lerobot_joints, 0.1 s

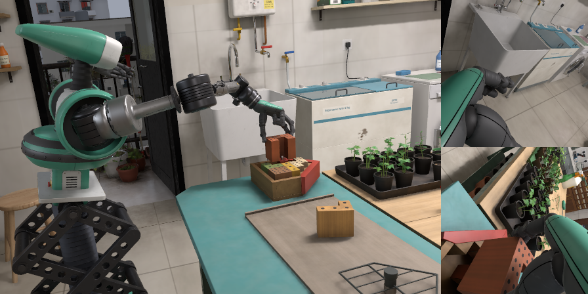R joints 116 26 -107 77 60 -81 54, 672 -182 947, -3 -42 -91, 99 -12 2, 85, tips 14 -3 125, 23 99 126, 7 96 126, -10 43 56, -22 42 51. L joints 5 50 84 131 78 -102 79, 323 485 1175, 76 -47 -45, -50 -87 7, 96, tips 15 12 123, 21 -106 124, 4 -106 125, -13 -107 122, -28 -104 102. Torso joints 187. Base. Camera -53 -1352 1324, 38 88 -28, 90 -42 -8
{"right_j1.pos": 115.8, "right_j2.pos": 26.3, "right_j3.pos": -106.8, "right_j4.pos": 77.3, "right_j5.pos": 59.8, "right_j6.pos": -80.8, "right_j7.pos": 53.8, "right_grip.pos": 89, "right_thumb_x.pos": 14.4, "right_thumb_y.pos": -2.5, "right_thumb_z.pos": 124.8, "right_index_x.pos": 23.2, "right_index_y.pos": 99.3, "right_index_z.pos": 126.4, "right_middle_x.pos": 7.1, "right_middle_y.pos": 96.4, "right_middle_z.pos": 125.8, "right_ring_x.pos": -10.0, "right_ring_y.pos": 43.1, "right_ring_z.pos": 56.2, "right_little_x.pos": -21.8, "right_little_y.pos": 41.5, "right_little_z.pos": 51.3, "left_j1.pos": 4.5, "left_j2.pos": 49.9, "left_j3.pos": 83.9, "left_j4.pos": 130.6, "left_j5.pos": 77.7, "left_j6.pos": -102.4, "left_j7.pos": 79.1, "left_grip.pos": 100, "left_thumb_x.pos": 15.0, "left_thumb_y.pos": 12.0, "left_thumb_z.pos": 123.1, "left_index_x.pos": 21.1, "left_index_y.pos": -105.6, "left_index_z.pos": 124.2, "left_middle_x.pos": 4.0, "left_middle_y.pos": -106.2, "left_middle_z.pos": 125.3, "left_ring_x.pos": -12.6, "left_ring_y.pos": -106.9, "left_ring_z.pos": 121.5, "left_little_x.pos": -28.1, "left_little_y.pos": -104.4, "left_little_z.pos": 102.2, "t1.pos": 187.2, "forward.pos": 0.0, "left.pos": 0.0, "turn_left.pos": 0.0}

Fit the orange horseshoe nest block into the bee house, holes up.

{"right_j1.pos": 114.8, "right_j2.pos": 26.2, "right_j3.pos": -107.1, "right_j4.pos": 77.3, "right_j5.pos": 59.0, "right_j6.pos": -80.3, "right_j7.pos": 54.5, "right_grip.pos": 74, "right_thumb_x.pos": 13.8, "right_thumb_y.pos": 15.5, "right_thumb_z.pos": 126.2, "right_index_x.pos": 22.2, "right_index_y.pos": 94.8, "right_index_z.pos": 127.5, "right_middle_x.pos": 6.8, "right_middle_y.pos": 85.1, "right_middle_z.pos": 124.5, "right_ring_x.pos": -10.2, "right_ring_y.pos": 43.0, "right_ring_z.pos": 56.0, "right_little_x.pos": -21.1, "right_little_y.pos": 40.7, "right_little_z.pos": 52.0, "left_j1.pos": 4.6, "left_j2.pos": 49.9, "left_j3.pos": 83.9, "left_j4.pos": 130.6, "left_j5.pos": 77.7, "left_j6.pos": -102.4, "left_j7.pos": 79.0, "left_grip.pos": 100, "left_thumb_x.pos": 15.0, "left_thumb_y.pos": 11.9, "left_thumb_z.pos": 123.1, "left_index_x.pos": 21.1, "left_index_y.pos": -105.6, "left_index_z.pos": 124.2, "left_middle_x.pos": 4.0, "left_middle_y.pos": -106.2, "left_middle_z.pos": 125.3, "left_ring_x.pos": -12.6, "left_ring_y.pos": -106.9, "left_ring_z.pos": 121.5, "left_little_x.pos": -28.2, "left_little_y.pos": -104.4, "left_little_z.pos": 102.2, "t1.pos": 187.2, "forward.pos": 0.1, "left.pos": 0.0, "turn_left.pos": 0.0}
